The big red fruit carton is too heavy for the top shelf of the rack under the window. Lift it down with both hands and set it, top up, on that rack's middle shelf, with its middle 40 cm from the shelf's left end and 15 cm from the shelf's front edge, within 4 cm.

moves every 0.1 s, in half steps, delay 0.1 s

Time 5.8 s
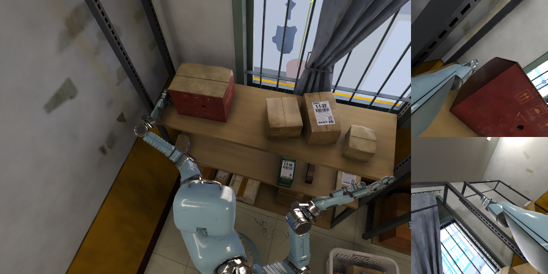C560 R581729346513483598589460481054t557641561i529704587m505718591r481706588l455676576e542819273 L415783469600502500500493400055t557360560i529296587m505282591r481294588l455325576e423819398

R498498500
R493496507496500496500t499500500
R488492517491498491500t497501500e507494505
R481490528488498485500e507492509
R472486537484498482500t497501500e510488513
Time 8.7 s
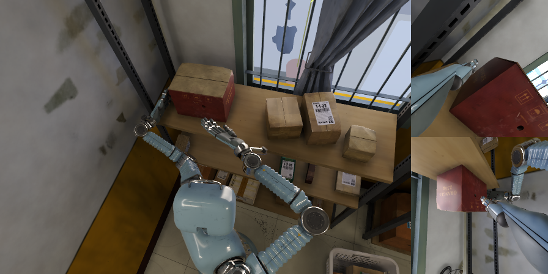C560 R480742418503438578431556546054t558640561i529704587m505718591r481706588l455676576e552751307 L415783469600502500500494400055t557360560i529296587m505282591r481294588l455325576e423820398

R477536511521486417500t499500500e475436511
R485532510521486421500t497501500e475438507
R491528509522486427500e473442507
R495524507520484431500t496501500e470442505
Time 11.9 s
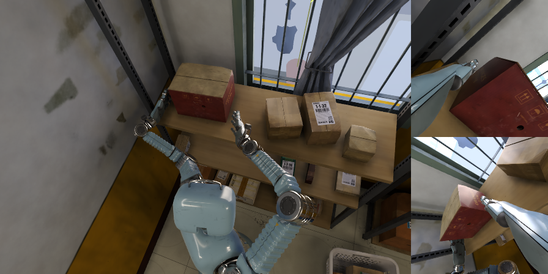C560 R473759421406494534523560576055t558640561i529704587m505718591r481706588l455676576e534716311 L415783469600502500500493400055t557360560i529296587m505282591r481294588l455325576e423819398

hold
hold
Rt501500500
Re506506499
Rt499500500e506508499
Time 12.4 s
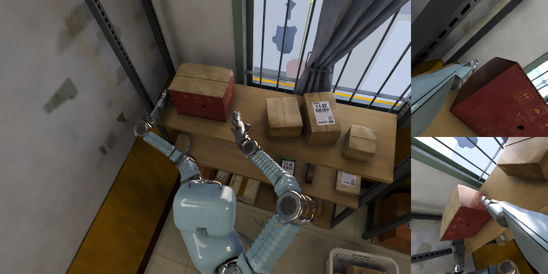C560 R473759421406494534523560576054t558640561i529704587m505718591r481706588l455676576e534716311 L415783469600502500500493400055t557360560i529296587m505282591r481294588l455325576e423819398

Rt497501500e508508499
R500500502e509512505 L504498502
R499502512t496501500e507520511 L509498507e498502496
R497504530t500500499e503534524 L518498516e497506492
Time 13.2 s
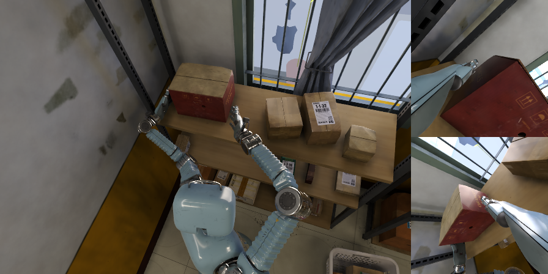C560 R472761431406494533523561576054t558641560i529704587m505718591r481706588l455676576e533728319 L421783475600502499500493400055t557360560i529296587m505282591r481294588l455325576e424820398

R473502531t501500500 L534498514
R471496513 L529498505
R472496501t499500500 L526498499
R473496493500500504500t497501500r500499502 L529498493500502500500r500501502
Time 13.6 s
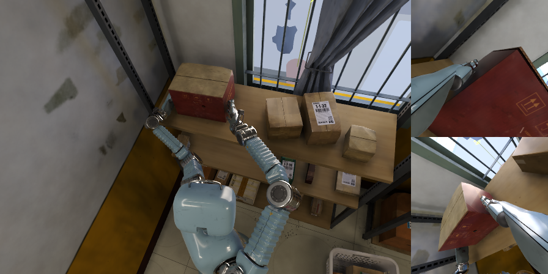C560 R467762440406495533523560576056t559640561i529704587m504720589r481706586l455676576e527733325 L428783480600502502502493400055t557360560i529295586m505281590r481294587l455325576e430821399

R476496483m500497506r500499503 L535500488500508500500t502500500i500501502m500502502
R483496470501496510500t496501500r499499503 L542500479500514500500m500502503l500500501
R491496457502496514500t500500499i499498503m499494511r498497506 L549500471500516502500t499500500i500502503r499501503
R498496448500496518500t501500500i499498504m498492514r498496508 L554500464500518502500i500503505
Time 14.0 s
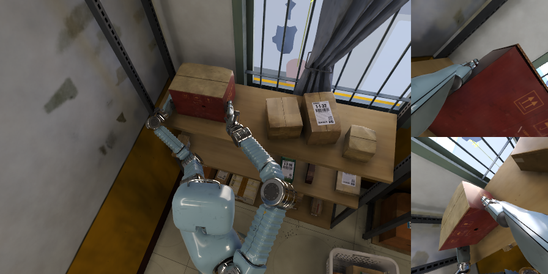C560 R465762438407495536526561575057t556641561i530706584m506723583r482710580l455676576e524725324 L430782479600501501501493400056t559360560i529294584m505280588r481292584l455323575e431822398

R502494443500496520500t500501500i499497505m498491515r498494511 L558500458500520500500t498499501i500503506m500503506r499503506l500502503
R502494441500494520500t500500501m497492514 L556498456500522500500m499504507e500512484
R496494442500492520500i499498504m497492514r498494511 L550498456500522502500i499504507m499504508r499504507e485516477
R490494445500492520500t502499500r499494511 L544500457502520500500m499505508r500504507l500502503e479516474
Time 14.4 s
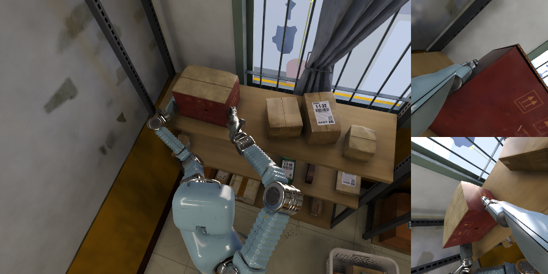C560 R469760429409488541525563574055t557641561i529704587m506721585r480709582l455676576e525715316 L435782474600502491492493401056t557359560i529294584m505280588r480292584l455324575e430823396

R486494447500490522500t500500499m498492514r499493512 L537500456500520500500i500504507m500505509l500502503e483514476
R484494445500490522500m497491515r499492512 L535500452500520500500i500504507l500502503e488512481
R488494443502490522500t499500500m497490516r500492513 L537498450500520500500i499505508m500505509e483512478
R488492443502492522500i500500499m497490516 L538498447500520500500i499505508m499506509r500504507l500502503e483512478
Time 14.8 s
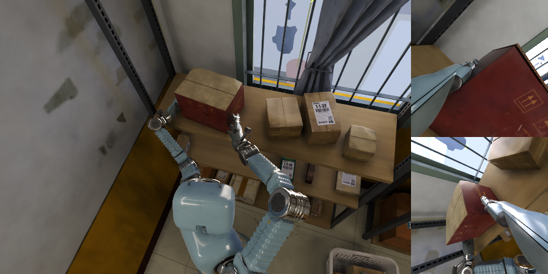C560 R472759421411483543522565572055t558640560i529703589m506721586r480708585l455676576e528709309 L439783469599502483483493402055t557359561i529294585m505281589r480292585l455324576e425825392

R486490445503492524500i501501498m497490516 L536498448500520500500i499505508m499506509r500504507l500502503
R486492447503490524500m497490516 L534498448500522500500m499506509l500502503
R486492449505490524500m497490516r501494509 L534498448500522500500r500504506l500502504e488508481
R484490447505490524500m497490517e558538479 L532498446500522500500i500505508e479508476
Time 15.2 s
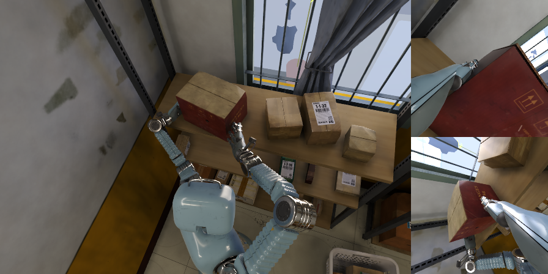C560 R474758409415475546518569570055t557640561i529704587m505719589r479705589l455676576e531706302 L442783462596502473473494404054t557359561i529295586m504282590r480293587l455325577e422826389

R482490446505490524500m496489517e556540480 L532498442500522500500m500506509r501504507e483508478
R482490448505492524500m496489517r501497505e554540482 L532498442500522500500m500506510r501504507l500501503e481508478
R482492450507492523500e552540482 L530498442500522500500e481506478
R482490450507490523500m496489517r501499502 L528498443500522500500l500501502
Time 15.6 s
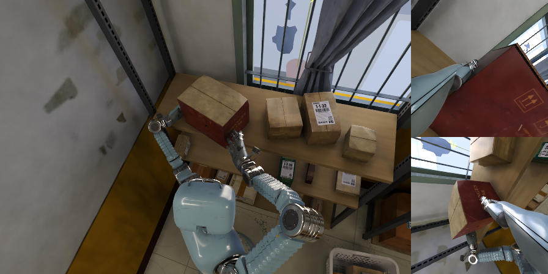C560 R475757399418469549514572568055t557640561i529704587m505719590r480703593l455676576e534703295 L444783455593502464464494407054t557359561i529296586m505282591r480294587l455325577e417827385

R482490452507490523500m496488517 L528498443500522500500i499505508r500505507l501504507
R483492454507492523500 L526496441500522500500l501505507e486504481
R483492458506492521500r501500500 L524496443500520500500t501500500l499501501e479502476
R482490466508490519500m497489517r500503496 L520498447498518500500i499504507l499501500e488504481
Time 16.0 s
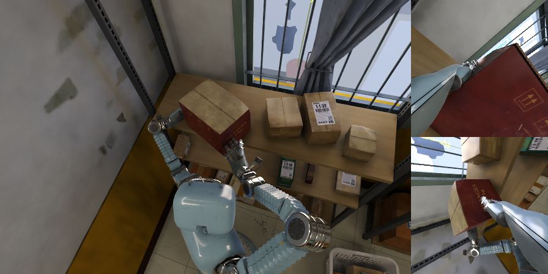C560 R475757390423463551509574567054t557640561i529704587m504718591r481702594l455676576e537702289 L446783449589502455455494411054t556359561i529296587m505282592r481294588l456325579e413827382

R483492478510490517500m498489516r499503494 L519498456498514500500e497504488
R487492487r499503495 L518500464498512500500t501500500m499505508l500501500
hold
Rm499488517 Lt499500500l500501501
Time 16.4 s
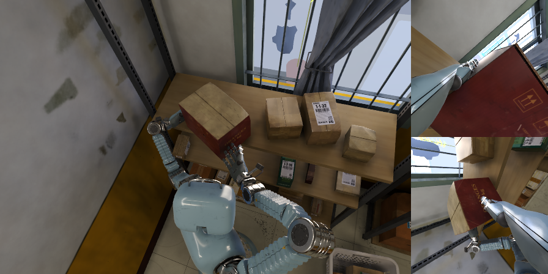C560 R474756385425460552506575565054t557640561i529704587m503718591r480705589l455676576e538702286 L446782445587502451451494413054t558360561i529296587m505282592r481294588l455325577e411827380

R486494500 Lt497499500l500502503
hold
Lt496498500i499504506
R486492504m500489516 Lt499500500r500504507l500501502
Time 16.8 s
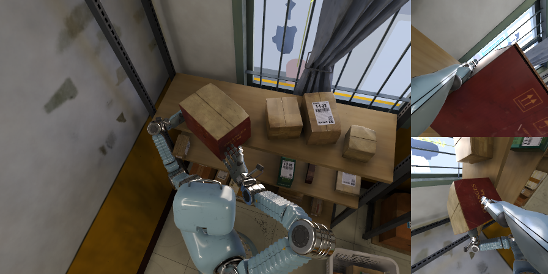C560 R474756384425461553506576565054t557640561i529704587m503717592r480706588l455676576e538701285 L446783444587502450450494413054t557359561i529296588m504283592r480295588l455326577e411827380

R488492503m500490515 L516498478t501500500m500504507
R490494501511492509500 L512498483500506500500r500503506
R496500500509494509500m501490515 L509496487500504500500i500503505r500503505
R504508500507498509500 L503492494
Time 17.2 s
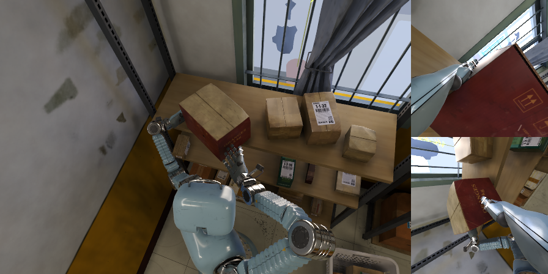C560 R474756384424462553506576564054t557640561i529704587m503717593r480706588l455676576e537701285 L446783444587502450450493414053t558360561i529297589m504283593r480295589l455326578e411827380

R513520505503504510500m502492512 L500484498502502500500i500502503
R519536510499510512500m502494509 L496474502504502498500t499500500i500501502r501501502l500498498
R524554519498514514500m502499501 L496466504504504498500i501500500m501503504r501500501
R527568527496518519500m501502497 L498462504504504498500i501499499r501500499
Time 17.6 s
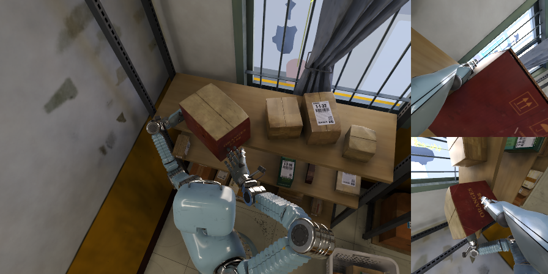C560 R477761385429460558507578562050t557640561i529704587m504708606r480706588l455676576e538703287 L446779445587502450451494413051t557359560i528298591m504285597r480297592l455326579e410826382

R528572531492520521500m501504494 L498458502504504496500i501498496r500498496
R527574529492520519500m500503495 L498456498504504496500t501500500i500498496m502500499
R523568528492520517500m500503495e504552552 L498458498504504496500m502499498
R514556531492516515500m499501499e495542547 L500466498m502498497
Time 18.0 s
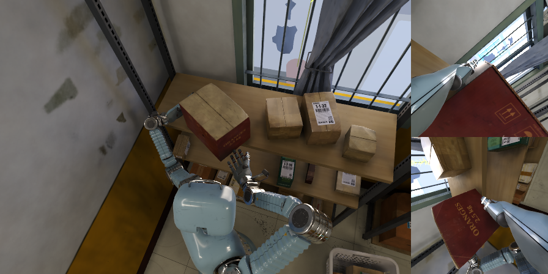C560 R484776392444455570505582557051t557640561i529704587m506712601r480706588l455676576e542714300 L445771446586501448449498414052t557359560i529297588m504286597r480295589l455324577e408822386

R504540534493512511500m499504494 L500474498502502498500r500499499
R492522533497510506500m499504493 L500484498502502498500m499498497
R483506532498506504500m500504494 L502490496m499498497
R477494529m500502497 L503496494
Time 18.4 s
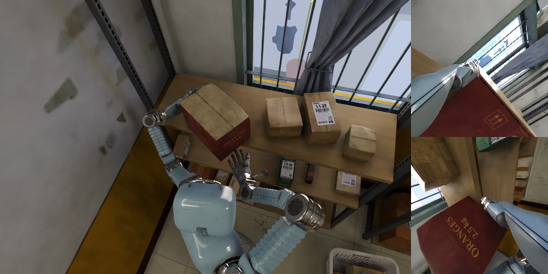C560 R486786400456454577503585553053t557640561i529704587m505716595r480706588l455676576e539722309 L445765445585501447447500415053t558360561i529296587m506284594r480293587l455324577e407819389

R478484523 L503496490500502500500
R481480512500500498500 L502496486
R484480504 L502496482502502498500
R482476498504500498500r500501499 L501494474504504496500l500500499
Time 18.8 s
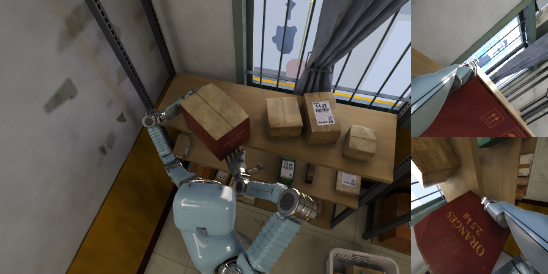C560 R481784405456454577503585552055t557640561i530705586m505718592r480706588l455676575e534720313 L445764444585500447447500415055t558360560i529295586m505281590r480293587l455324577e407819388

R479472490508500497500i499499502r500499500l500498503 L496492464506504495500
R478466482510500497500i499498504 L493488455508504495500i501501503m500502503r501502502l500501501
R477460478512500497500i499497506r501498504l499498505 L488484451507504493500
R477456478516500496500i500496508r501499502l499498504 L488480449509504491500i501502504m500503504e509512491
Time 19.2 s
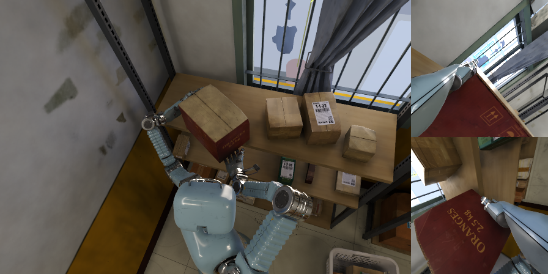C560 R479783403454457578507586551057t557640561i529708580m504719590r480707586l456678572e531716313 L444763440584498446446503416055t558359560i529295585m504281589r480292585l455324575e407821386

R478452480518500496500i501495509r501498503l500496507 L486478449511504493500i501501502m501503505r501502503l501501502e511512493
R477450478520500496500i502495510m501498503r501497504l501494511 L486478447511506493500
R473450477522498496500i502494511m501498504r501498504l501496508 L484478443511504493500i501501502r501502504l501501502
R469452477522496496500i502493512r501498504l501496508 L479478442511502493500m502503506l501501502
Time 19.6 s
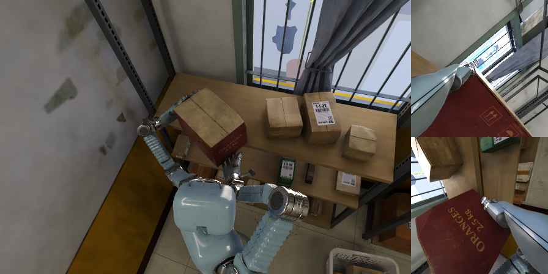C560 R475779396452457576511584554057t557640561i528708580m504719590r480706587l455678572e527710311 L438760433585496447447510416055t557359560i529294585m503281589r480293585l455324576e408823384

R466454486520494498500i502493513m502498504r501498504l501495509e480488504 L472480445511500493500
R460458498518490500500i503493513r501499503l501494510e483494506 L464486450509498495500m502504506r502502505l501501502
R453462509516486500500i503493513l501494511e493506511 L459490454508494497500m502504506
R450464518516482502500i502491514m501498503r501499502e502514514 L453494459506490499500
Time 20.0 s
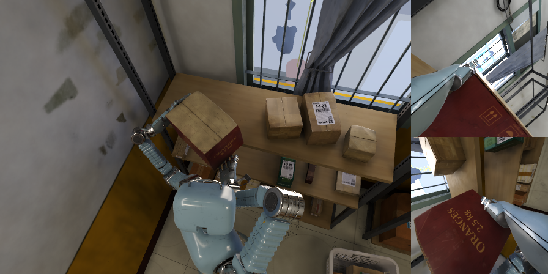C560 R469776390446457573513581557056t557640561i528707582m504718591r480706588l455677574e523707311 L430756424587494451452516414055t557359560i529294585m504281590r480293586l456324576e405825379

R446464522517478506500i502491514r501499502l501494510e506520515 L451494461504488500500i501502502m502504507r501502504e472500463
R444466524517478506500i503491514r501499502 L454496463504488500500i500502502r500502503l500501502e462500450
R445464526517478506500r501499502l502494511 L454496463504488502500t499501501i500503503m502504507r500501502
R443462527517478508500i503492513m501500500r501499502l502494510 L454496463504486502500i500503505r500502502
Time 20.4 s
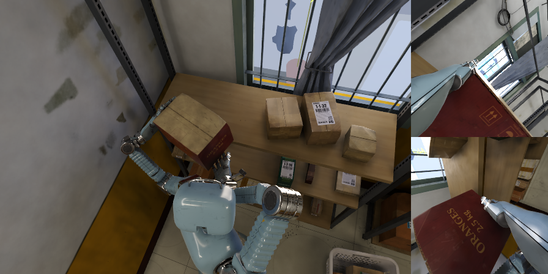C560 R460776392436458565505581558054t557640561i529705585m505716594r480707587l455676576e522708312 L417756420593494464465517408055t558359560i530295585m504282590r481293586l456324576e398824370

R443462527517478508500m500501499r501499501 L456496465504488500500i499504505m502504508r500502504e479496460
R443462527517478508500i503492513r500499501 L458496466504488500500t500501500i499502504m501504508r500503504e474494449
R443462527515480508500i503491514m500501499r500499501l501494511 L458496468502488502500t501500500r499504505l499501502
R442464525515480508500r500499501 L458498468502488502500t500499500i499501503r499503504
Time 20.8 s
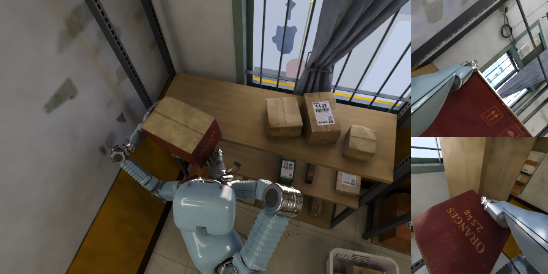C560 R450776395427458554496581558055t557640561i529705585m505718592r481706588l455676576e524712315 L403755417597494479480518404055t555360561i530296586m505281591r481293587l456324576e391822360

R446470518515482508500 L464504468502490502500t502500500i498503506m500505508r499503505l499501502
R451480508515486510500i503491514m499500500r500501499l502491514 L472514465502494502500r500504506e491498455
R455494495515490510500i503492513l503490515e513558529 L481526458502498502500t499499500i499503505e498504446
R462510482515494510500l503491513 L491542453502502502500m501504506e506510443
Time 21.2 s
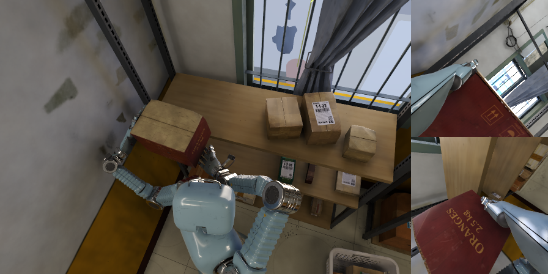C560 R441777397421458544488581557054t557640561i529704587m505718592r481705589l455676576e524718319 L391757413599494492493517402054t557360561i529296587m504282592r480294588l455325577e388821351

R470524479l502494509 L501556458m501503504r500504507e514514448
R474534483i504492512l502495507e513578531 L508564465t500500499
R477542491l502496506e525608529 L513572474m502504506r501504507l501500500
R482548498l502496506e531624523 L518578482r501503506
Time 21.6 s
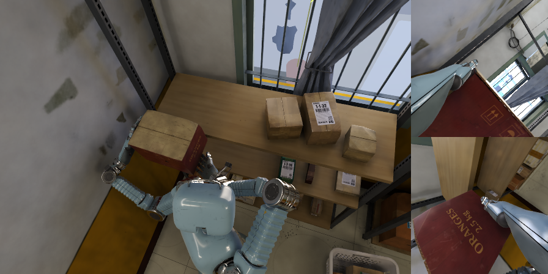C560 R437789392419458542487581558054t557640561i529704587m504718592r481706588l456674579e526729325 L386769406600493495496518402054t556359561i529296587m504282591r480294588l455325577e391825340

R486552502e532636513 L521580486r501503505
R484554502e528638503 L519580490i500502504e518514500
R482554504e523638493 L519580490t501500501m500504506r500503505e528516499
R482554504e518640482 L519580490e524514497
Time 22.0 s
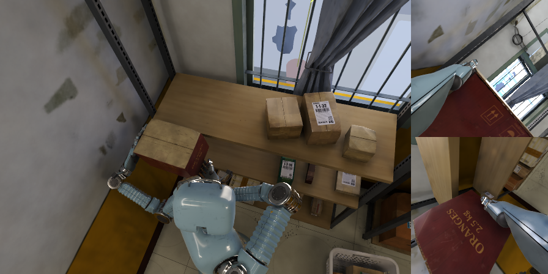C560 R437807391420457542487581558055t557640561i529705586m504718592r481706588l456675578e532753327 L386787405600493495496518402054t556359560i529296587m505282591r481294588l456325577e398830338

R482554502e511640473 L519582490t500500501e514506482
R482552500e504636465 L519580490i500503505e508504483
R480546498i503491514e497632458 L517574488l499500500
R478540500l501495508e493624453 L519566490t501500500m500504507
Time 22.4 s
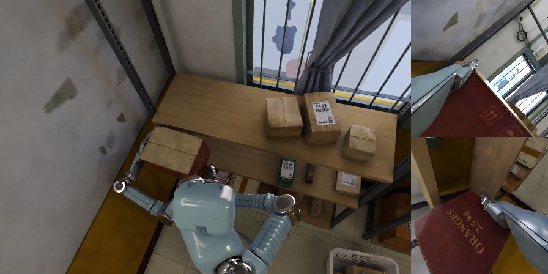C560 R437825392420457542487580558055t557640561i529704586m504718592r481706588l456675577e535779322 L386806405600493494496518402054t558360561i529295586m505282591r480294587l456324577e402832335

R478530502e486612451 L519556492
R480524500e481598452 L519550492t501501500e497496492
R478514498l501496508e479586456 L517542490t499500500l501500500e493492489
R476504499e477576458 L517534488502508504500t498499500m501504507
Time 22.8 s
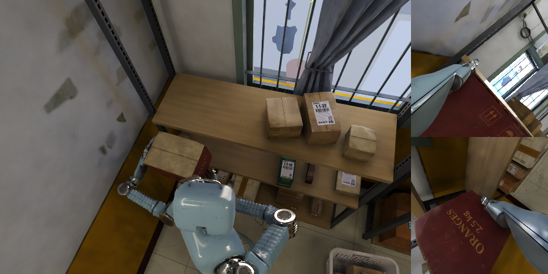C560 R437839392420457542487580558055t557640561i529704587m504718592r481706588l456675577e535798314 L386819405600493494496518402055t560361561i529295587m504282591r480294588l455324577e403832335

R476494499l501496508e478564464 L517524490i501504505r501503506
R478484500 L517514492t497499500
R476476501l501494510 L517506492t499500500r501503505
R476470501i504492512l502492512 Lt499500499i501504506r501502503
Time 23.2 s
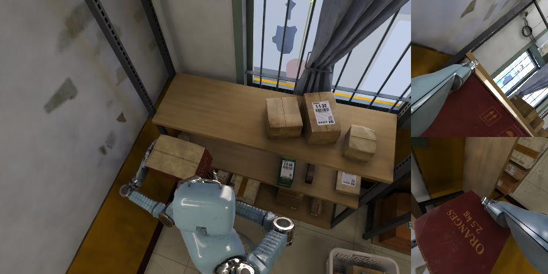C560 R437845392420457542487580558054t557640561i529704588m504718592r481706588l455677574e533807309 L386825405600493494496518402054t558360561i529296587m505282592r480294588l456324577e403832335

Li501503505r501502503
R476468501l501495508 L517498490t498499500m500504506r501503503
Ri504492511l501496506 Lt499500500
R474470501 L517500490t499500500i500503506r500503504
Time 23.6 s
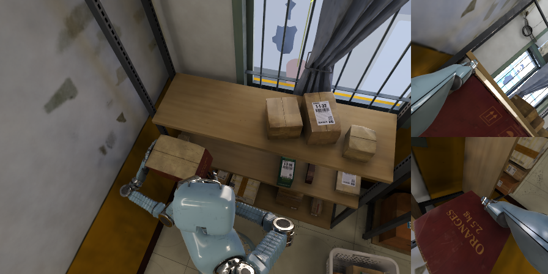C560 R438845392420457542488580558054t557640561i529704588m504718592r481706588l455674578e533807308 L386826405600493494496518402053t556359560i529296587m505282592r481294588l456324577e403832335

R474478499i504493511e485538488 L517508492m500504506e495506492
R476492499i504493511e487548491 L517522492e490518487
R476504501509496511500e489558493 L515534490t502500500e493530489
R476514501i504492512e487568491 L515542490t502500501m500503506e493534493
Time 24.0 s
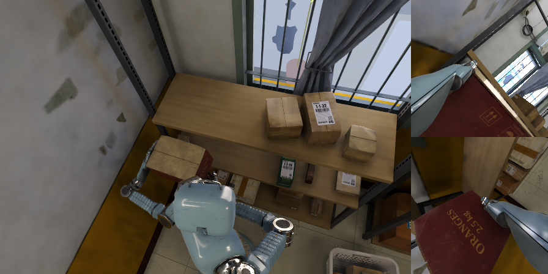C560 R437848392420457542488580558055t557640561i529704587m504718592r481706588l455675577e532810309 L386829405600493494496518402053t554359560i529296587m505283592r481295588l456324577e402834333

R476522501r499500500e483576488 L517552492e493534495
R476516499e485570490 L517546492502508504500t501500501r501503506e496534496
R474508499e487562493 L517536490t501501500e496534498
R474502499l501495508e488558497 L517532490t501501500i502503505m501503505e498534498
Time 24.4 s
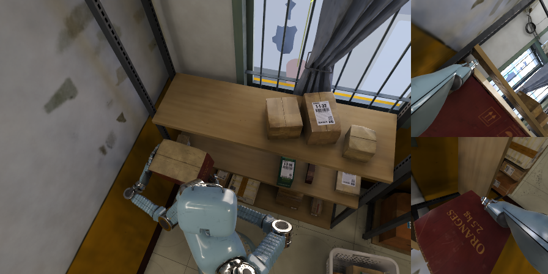C560 R438859392420457542487580558054t557640561i529704587m504718592r480706588l455675576e533820309 L386840405600494494496517402054t558360561i528296587m504282592r480295588l456324577e401842332

R474504499e489560495 L517534492t499499500m501503504r501502504e498536500
R474506501i503493511l501495509e489562495 L517536492e498536500
R474506501e489564495 L517536492i502503505m501503505e498536500
R474508499e489564495 L517538492m501503505r501502503e498536500
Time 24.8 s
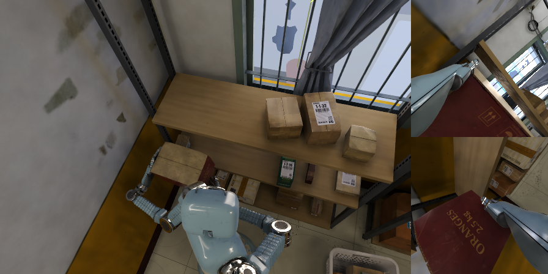C560 R438868392420457542487580558054t557640561i529704587m504718592r480706588l455675576e533828311 L386848405600494494496517402055t559360561i528296587m504282592r480294589l456324577e400849331

R474506499r500499500e490562497 L517536490t499500500i502503505m501503505r501501502e498536502
R474506501e489564495 L515538490i502503505e500536502
R476506501e489564495 L515538492r500502502e498536502
R476506501i503493511r500501500e492560497 L517536492t500500499r499501501e498536500
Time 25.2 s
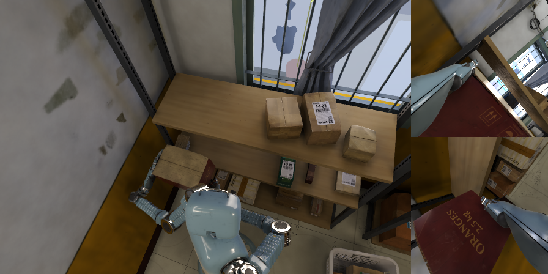C560 R437877392420457542487580558054t557640561i529704587m504718592r480705588l455676576e534837312 L386857405600494494495517402054t556359561i530296587m505282592r481294588l456324577e400857331

R476500501l502494510e492554503 L517530492t499499499r499502502e500534498
R476490499e494544505 L515520492e500528498
Rr500500499e492532499 L515506492r500502503e498514498
R474468501r500499500 Lt500500501r500502504
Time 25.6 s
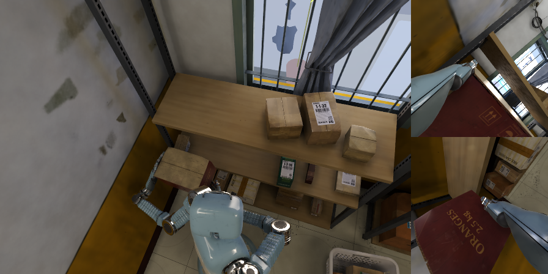C560 R438884392420457542487580558054t557640561i529704587m504718592r480707587l455676576e535843315 L386865405600494494495517402054t556359560i529296587m504282591r480294588l456324577e399865331

L517496490
Lt501501501r500502503
R476468501 Lt499500500
Lt500501500
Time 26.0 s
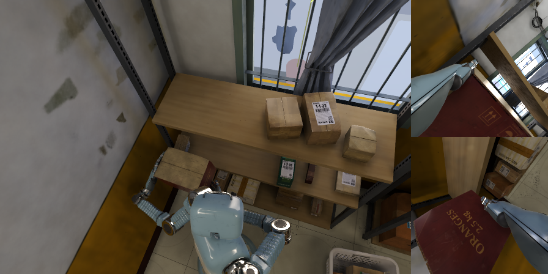C560 R437884392420457542487580558054t557640561i529704587m504718592r480706587l456676576e535843315 L386865405600494494495517402054t557359561i529296587m504282591r480294588l456324577e399865330

R480468502511498511500l501494510 L521498494t501500500r500502504
R486468504511500511500 L528498499502512502500t499500500
R494468505511504509500i503493511e493536473 L543498507502516502500t499500500
R503468508511508509500e494544464 L556498514504518502500t501500500i500504505r500502503
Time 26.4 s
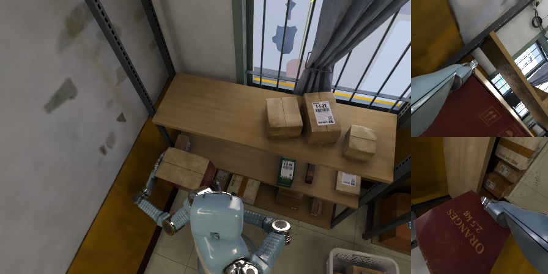C560 R438885392420457542487580558054t557640561i529704587m504718592r480706587l455676576e536844315 L387865405600494494495517402054t557360561i530296587m504282591r480294588l456324577e399865331

R511468511511512511500l502493510e496548460 L567498521504520502500t500499500
R515466512511514511500e495548458 L571500526502524504500
R518466514511512511500e493546456 L574500528502524504500t501500500i500504507
R516466514513512511500l502493510e492542461 L576498528504524502500
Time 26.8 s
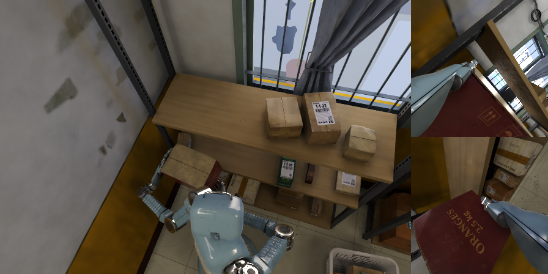C560 R446885394425458550494580559054t557640561i529704587m504718592r480706587l456675577e538848309 L397865412599494484485517403054t558359560i529296586m504282591r480294587l456324576e401867334

R516466514513514511500m500500499l501495509e490536469 L575498526504526502500m502504507r500502504
R516466514513514511500i504493512l501495509e489532473 L576500528502526502500i500504507
R516466516513512511500m501500500e489530475 L574500528502524502500t499500500m501504507r500502505
R516464518513512511500e489528477 L575498526502524502500
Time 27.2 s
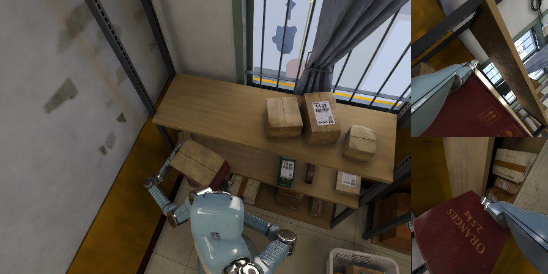C560 R456886396431458559502580559055t557640561i529705586m504718591r480706587l455676576e540850304 L410865420596494472473518405054t558360560i530296587m505282591r481294587l456324576e403869341

R516464520513512509500i504493512m500500501e488528479 L575498526502524502500r500502503
R516464520515512508500e486526481 L573498526502524502500t500500501i499504507r500502504
R519464522515514508500i504493512e486526483 L573500526502524502500t499500501m501504507r500503505
R519464522515512508500m500501498l502493511 L573500526502526502500t500500501r500502502
